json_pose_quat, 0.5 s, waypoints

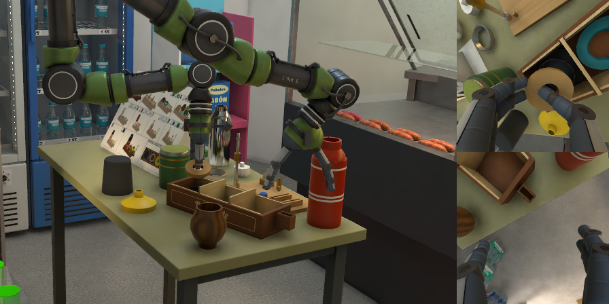R 629 -58 161, 0 0 -100, 100 0 0, 126, tips 0 -75 146, 12 74 147, -12 74 147. L 424 248 121, 1 37 -93, -4 -93 -37, 13, tips 0 15 145, 12 -15 146, -12 -15 146. Base. Camera 250 -1534 666, 14 95 -28, 99 -13 5
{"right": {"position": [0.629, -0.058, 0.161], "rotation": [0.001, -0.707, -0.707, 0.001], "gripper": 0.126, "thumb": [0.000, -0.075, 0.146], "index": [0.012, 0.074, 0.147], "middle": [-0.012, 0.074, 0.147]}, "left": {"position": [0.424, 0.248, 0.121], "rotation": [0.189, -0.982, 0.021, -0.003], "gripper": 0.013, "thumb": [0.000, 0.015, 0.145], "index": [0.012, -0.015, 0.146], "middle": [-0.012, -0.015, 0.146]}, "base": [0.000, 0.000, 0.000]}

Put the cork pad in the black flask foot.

{"left": {"position": [0.427, 0.247, 0.098], "rotation": [0.189, -0.982, 0.022, -0.004], "gripper": 0.000, "thumb": [0.000, 0.007, 0.141], "index": [0.012, -0.007, 0.143], "middle": [-0.012, -0.006, 0.143]}}
